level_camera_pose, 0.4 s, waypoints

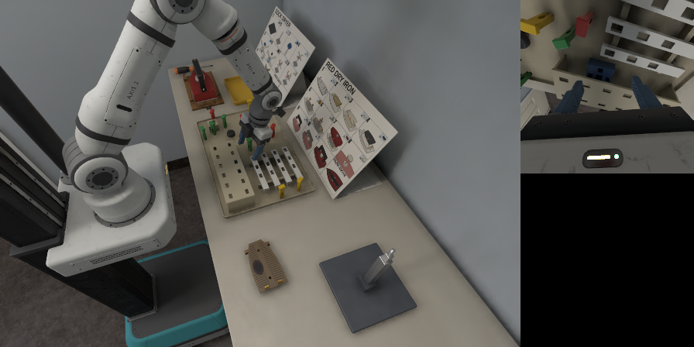R -66 706 670, -31 95 -6, 60 14 -78, 74. Base. Camera 811, -3 78 62, 100 4 0
R483677417469595494560514422074 B500500500

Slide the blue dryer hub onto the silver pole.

R479686420472595490535500406074
